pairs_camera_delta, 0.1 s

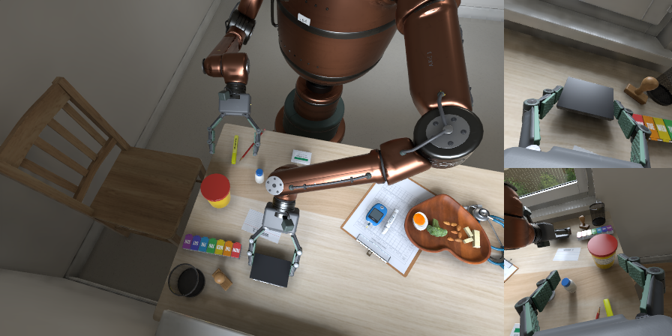R -59 -49 834, -4 99 12, -100 -5 8, 125. L 57 285 768, -16 96 21, -97 -19 15, 109. Camera 850, -4 -47 -88

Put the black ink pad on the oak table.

R: position x=+0 y=+0 z=+0 | L: position x=+4 y=-16 z=-12 rotation rx=-0.1 ry=+0.0 rz=+0.0 grip=-11
